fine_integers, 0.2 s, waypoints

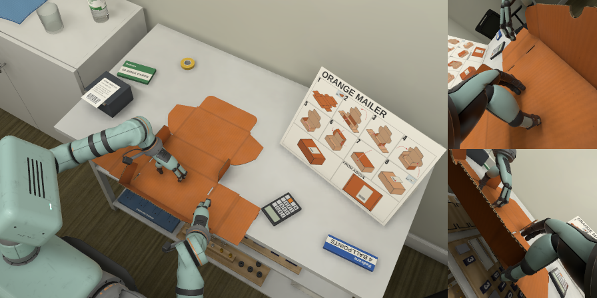R 443 -161 789, 34 12 -93, 88 31 37, 74, tips 13 -4 104, 17 82 105, 4 82 106. L 524 15 764, 1 -1 -100, -16 99 -1, 54, tips 13 -6 104, 18 -72 105, 4 -72 105. Base. Camera 8 -496 1989, 47 29 -84, 52 -85 0
44276,-16145,78877,16636,23639,4444,7378,1270,-421,10432,1745,8214,10527,352,8219,10564,52424,1491,76450,-2500,31263,-96,5380,1282,-590,10416,1765,-7219,10529,351,-7241,10485,0,0,0

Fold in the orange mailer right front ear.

47645,-15701,80264,17511,23970,3200,7350,1266,-398,10437,1744,8230,10524,352,8235,10565,52494,1566,75733,-2536,31284,5,5363,1261,-610,10427,1806,-7218,10482,352,-7238,10486,-5,-8,2
